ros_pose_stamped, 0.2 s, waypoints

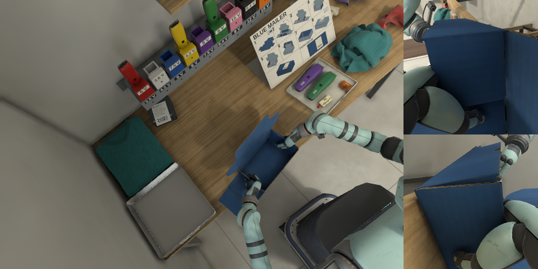R 505 -4 32, 53 24 -81, -23 96 14, 16, tips 13 27 103, 18 56 105, 3 56 105. L 459 219 42, 80 -1 -60, -8 99 -14, 0, tips 14 -34 104, 17 -44 105, 5 -44 104. Base. Camera 245 323 1268, 38 -5 -92, -56 -81 -19
right_pose: {position: {x: 0.5045, y: -0.0041, z: 0.0322}, orientation: {x: -0.089, y: 0.947, z: 0.100, w: 0.291}}
right_gripper: {position: 0.0163}
right_thumb: {thumb_x: 0.0128, thumb_y: 0.0271, thumb_z: 0.1032}
right_index: {index_x: 0.0179, index_y: 0.0561, index_z: 0.1047}
right_middle: {middle_x: 0.0031, middle_y: 0.0559, middle_z: 0.1047}
left_pose: {position: {x: 0.4593, y: 0.2185, z: 0.0416}, orientation: {x: -0.068, y: 0.892, z: -0.042, w: 0.445}}
left_gripper: {position: 0.0000}
left_thumb: {thumb_x: 0.0136, thumb_y: -0.0344, thumb_z: 0.1036}
left_index: {index_x: 0.0174, index_y: -0.0436, index_z: 0.1051}
left_middle: {middle_x: 0.0054, middle_y: -0.0442, middle_z: 0.1044}
base: {forward: 0.0000, left: 0.0000, turn_left: 0.000}

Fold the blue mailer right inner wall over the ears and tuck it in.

right_pose: {position: {x: 0.5049, y: -0.0044, z: 0.0367}, orientation: {x: -0.089, y: 0.947, z: 0.100, w: 0.291}}
right_gripper: {position: 0.0003}
right_thumb: {thumb_x: 0.0147, thumb_y: 0.0441, thumb_z: 0.0976}
right_index: {index_x: 0.0172, index_y: 0.0422, index_z: 0.1007}
right_middle: {middle_x: 0.0041, middle_y: 0.0489, middle_z: 0.1027}
left_pose: {position: {x: 0.4598, y: 0.2186, z: 0.0372}, orientation: {x: -0.068, y: 0.894, z: -0.042, w: 0.441}}
left_thumb: {thumb_x: 0.0202, thumb_y: -0.0613, thumb_z: 0.0887}
left_index: {index_x: 0.0163, index_y: -0.0256, index_z: 0.0959}
left_middle: {middle_x: 0.0041, middle_y: -0.0323, middle_z: 0.0975}
